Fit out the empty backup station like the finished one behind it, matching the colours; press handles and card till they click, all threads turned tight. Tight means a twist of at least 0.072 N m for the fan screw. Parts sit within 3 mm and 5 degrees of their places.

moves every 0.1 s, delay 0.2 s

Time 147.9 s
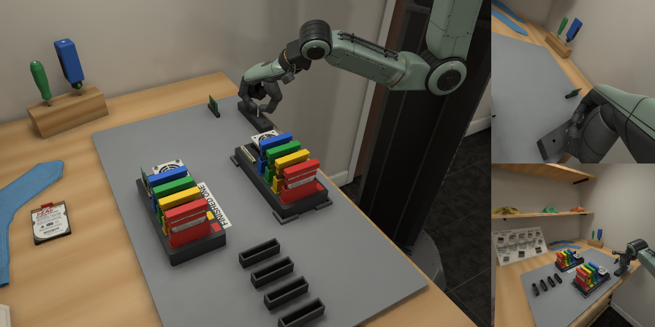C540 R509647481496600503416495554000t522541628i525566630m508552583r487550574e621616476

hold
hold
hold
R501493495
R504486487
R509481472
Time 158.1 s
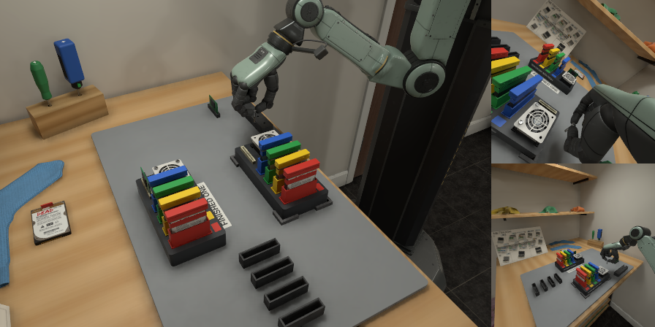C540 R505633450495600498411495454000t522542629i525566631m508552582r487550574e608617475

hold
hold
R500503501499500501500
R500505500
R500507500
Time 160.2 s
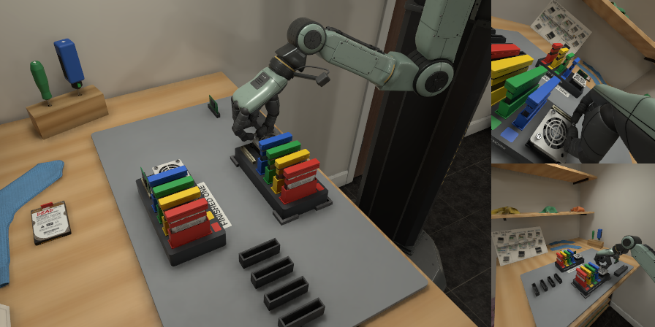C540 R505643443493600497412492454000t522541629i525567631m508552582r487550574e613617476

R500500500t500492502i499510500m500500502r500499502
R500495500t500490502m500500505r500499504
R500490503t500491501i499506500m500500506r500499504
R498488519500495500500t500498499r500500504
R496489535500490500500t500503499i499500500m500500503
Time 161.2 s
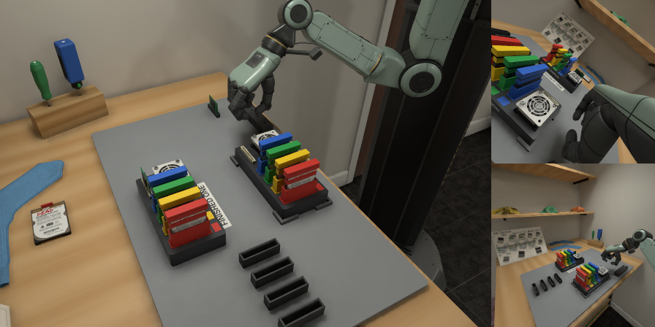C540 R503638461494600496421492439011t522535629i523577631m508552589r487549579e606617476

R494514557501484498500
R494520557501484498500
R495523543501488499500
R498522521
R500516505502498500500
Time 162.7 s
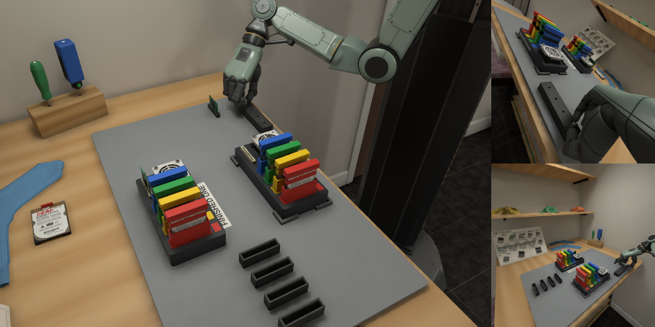C540 R500653496497600496447495416005t522538629i524572631m508552590r487549579e587614487

Rt500503500i501495500
Rt500504500i501495500
Rt500501499i500499499
Ri500499499m500500497r500500497
Rm500500496
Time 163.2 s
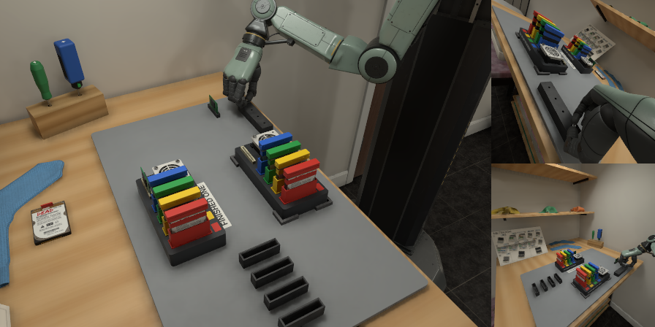C540 R500653496497600496446495416000t522541629i525565631m508552590r487549579e587614487

Rr500500496
R500499500m500500497r500500497
R500495500
R500492500t500503499i500498499m500501497r500501498
R500491500
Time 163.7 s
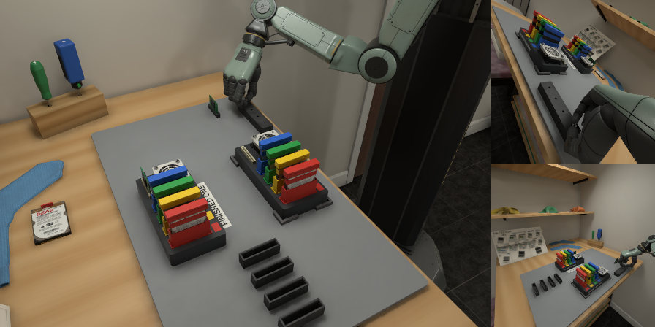C540 R500653496497600496446495416000t522541628i525566631m508552585r487549575e587614487

R500493500
hold
hold
R500499500
R500494500
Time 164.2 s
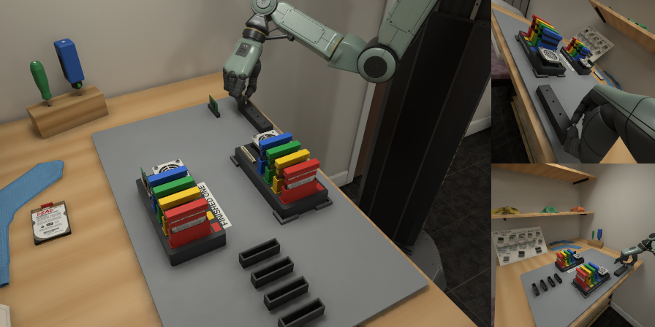C540 R500649496497600496446495416000t522541628i525566631m508553583r487550573e587614487

R500489500
R500489500
R501492500
R500495500t501502500
hold
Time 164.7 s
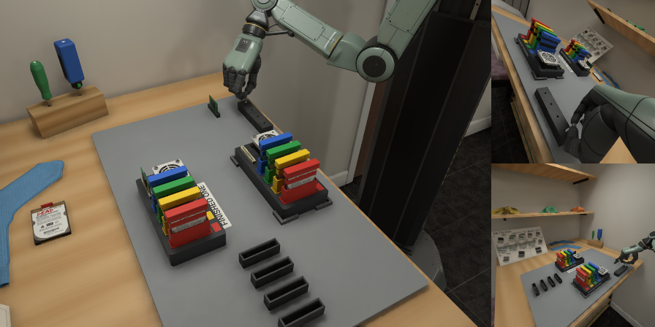C540 R500646496497600496446495416000t522541628i525566631m508553583r487550573e586613488

hold
hold
R502495496
R504488489
R509483474
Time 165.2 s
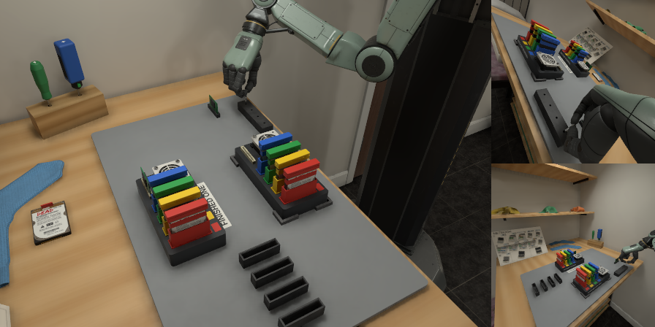C540 R500644496497600496446495416000t522541629i525566631m508553583r487550573e586613488

R513482460500500499500
R516483451
R518485448
R518489446
R518492446499500499500
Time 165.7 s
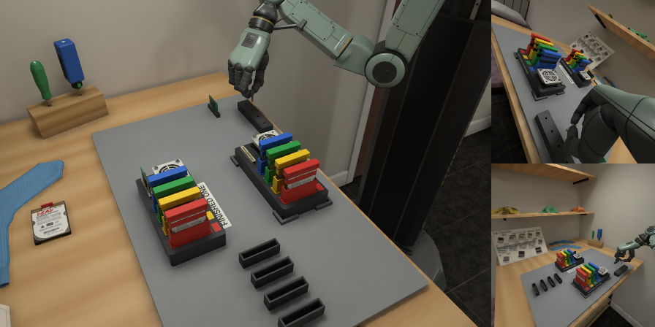C540 R505636480498600496446496416000t522541629i525566631m508553583r487550573e591615482

R517496449
R515500456
R511505469498500500500
R506508483
R502506493
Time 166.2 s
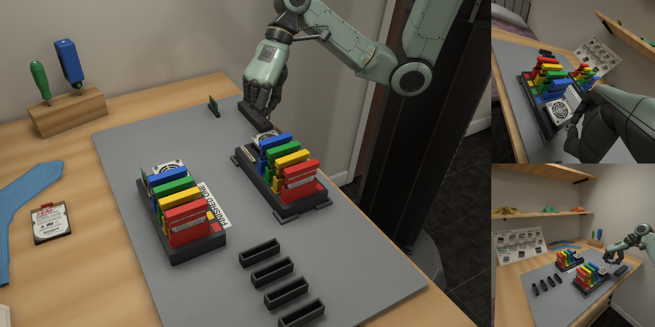C540 R514633452499600497446497416000t522541629i525566631m508553583r487550573e603617476

hold
hold
hold
R500503500500500499500
R500505500501500499500
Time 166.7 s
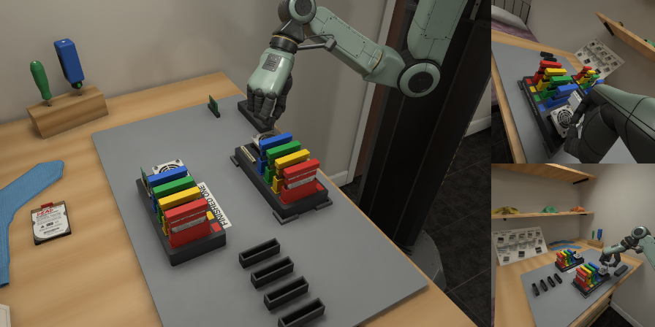C540 R516635447499600495446495416000t522541629i525566631m508553583r487550573e606617475

R500506500
R500508500
R500512500
R500515500
R500512500i500498500
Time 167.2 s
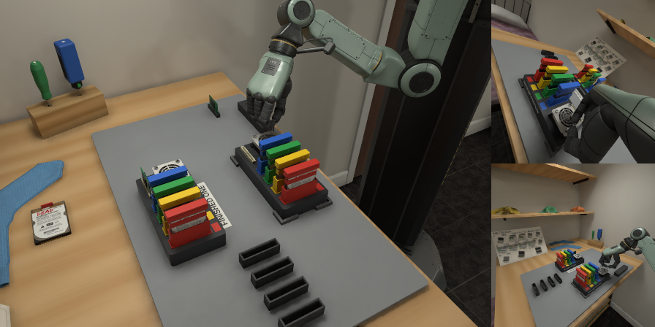C540 R516638447499600496446496416000t522541629i525566631m508553583r487550573e607617475

R500507500t500501500
Rt500503501i500499501m499499507r500498506
Rt500505501
Rm500500506r500499505
Rt500505500
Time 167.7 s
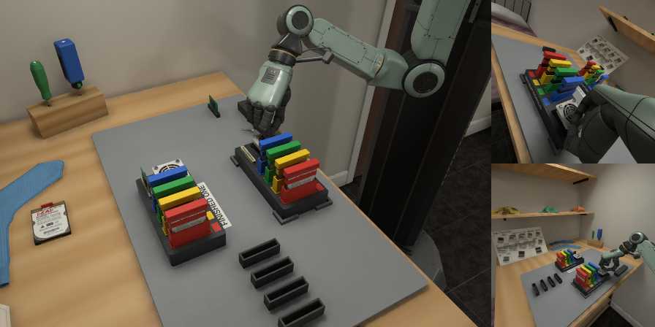C540 R516643447499600496446496416000t523545629i525563631m508552586r487549576e609617475

Rt500500499i500498499
R500501500t500498499i500501499
Rt500493499i499506499
Rt500491500i499511500
Ri499510500
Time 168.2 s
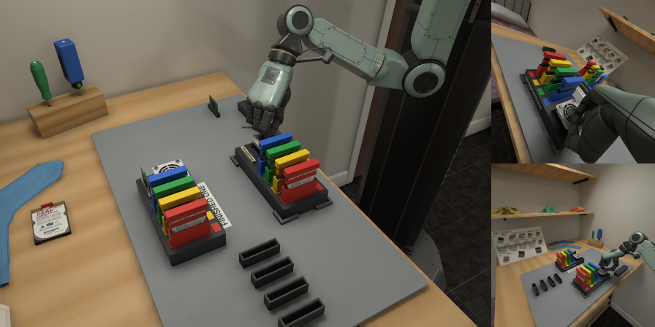C540 R516643447499600496446496416000t522546629i525563631m508552590r487548579e609617475

hold
hold
hold
hold
R500494500
R500488500
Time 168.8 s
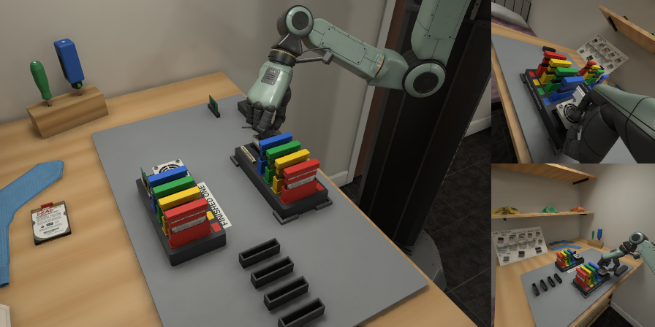C540 R516643447499600496446496416007t522538629i524575630m508553590r487548579e609617475

R500485500
R500486500
R500491500
hold
hold
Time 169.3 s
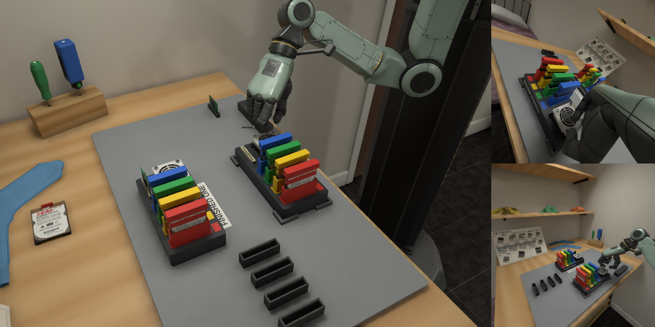C540 R516637447499600496446496416007t522537629i524575630m508553590r487548579e607617475

R500500500
R500496500e500496500
R500490500e500490500
R500483500e500483500
R500477500e499480500
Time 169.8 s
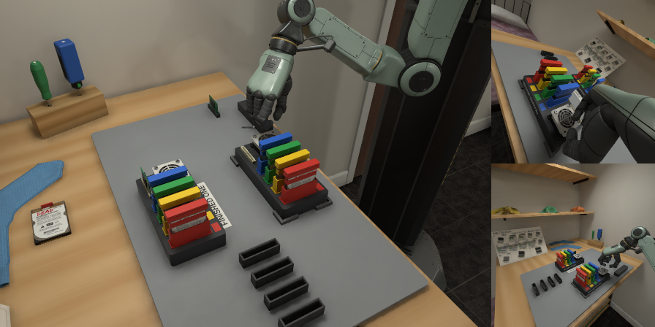C540 R516634447499600496446496416007t522537629i524575630m508553590r487548579e606615475

R500474500e497479500
R500477500e499480500
R500480500e500480500
R500480500e500480500
R500479500e500480500
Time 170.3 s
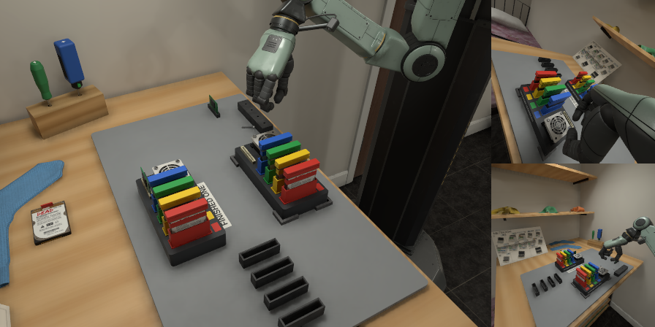C540 R516623447499600496446496416007t522537629i524575630m508553590r487548579e605606475

R500480500e500480500
R500481500e500480500
R500483500e501480500
R500488500e504481500
R500494500e503489500
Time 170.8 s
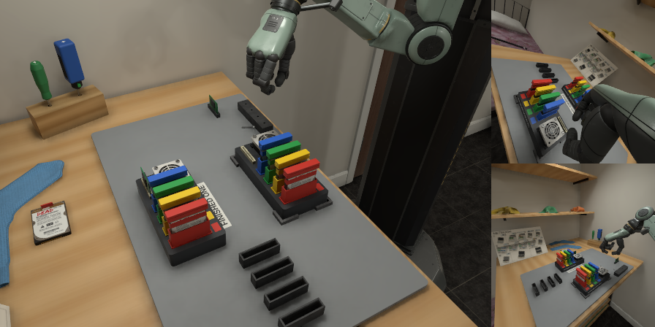C540 R516612448499600496446496416007t522537629i524575630m508553590r487548579e605595475

hold
hold
hold
hold
R498503503500496500500t500499500i500502500
R496509508500490500500
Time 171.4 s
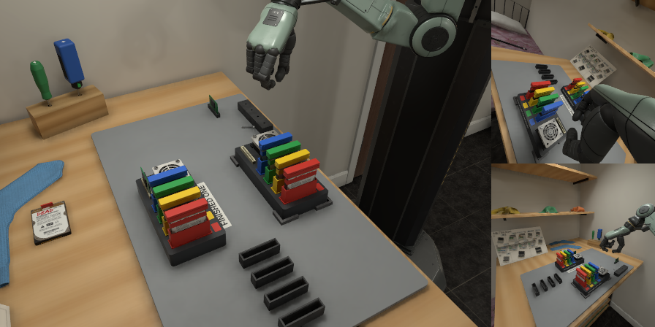C540 R516609448499600496446496416007t522537629i524575630m508553590r487548579e606590475

R492522516501482500500t500499500
R487533522501475500500t500499500
R486539524501473500500
R487540525501473500500
R488539523502474501500
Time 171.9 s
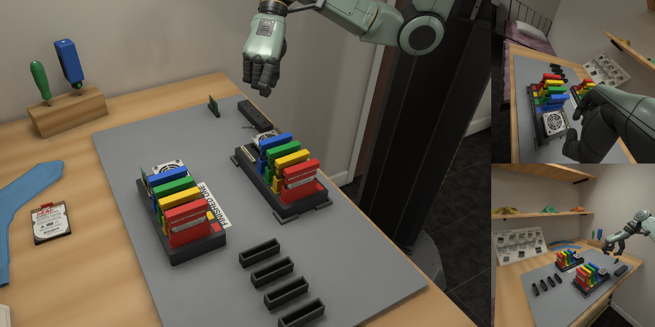C540 R513619454500600497470497405009t522537629i524577630m508553590r487548579e598589476

R489537521502475501500
R490537520502476501500
R490536520501477501500
R490535519501479501500
R492530515501483501500
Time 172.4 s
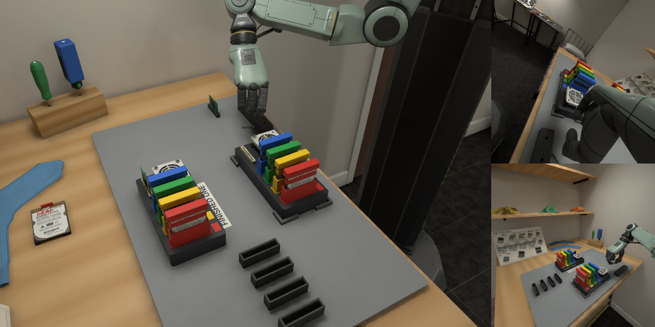C540 R506641466501600499518499402010t522536629i524577630m508553590r487548579e579585481

R496522509501489501500
R498512504501494501500
hold
hold
hold
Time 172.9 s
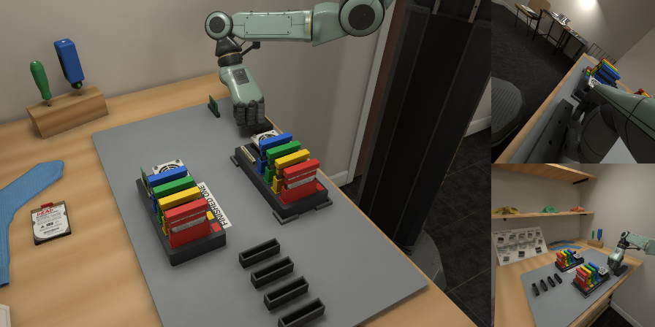C540 R503655473500600499545500411010t522536629i524577630m508553590r487548579e567580483

R500505500500501499500
R500510500
R500510500
R500507499
R500504500
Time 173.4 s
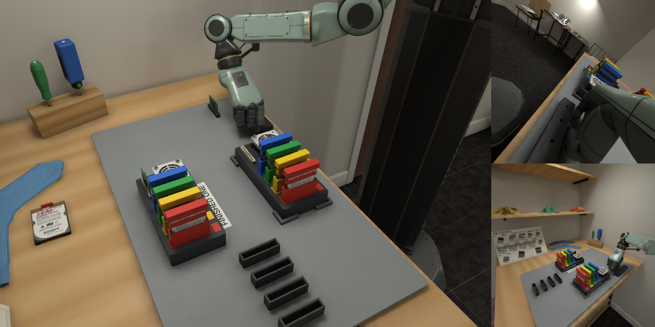C540 R503658473501600500544499410010t522536629i524577630m508553590r487548579e566580483

R500502500
Ri499500501
hold
hold
Rt500503500i500498501
Rt500505500i500496501
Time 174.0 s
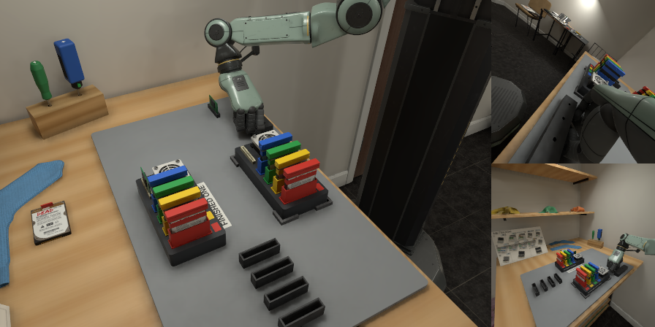C540 R503659473501600500544499410009t522536629i524576630m508553590r487548579e566580483

hold
Ri501496500
Ri501496500
Rt500501500i501496501
Rt500502500i500496501
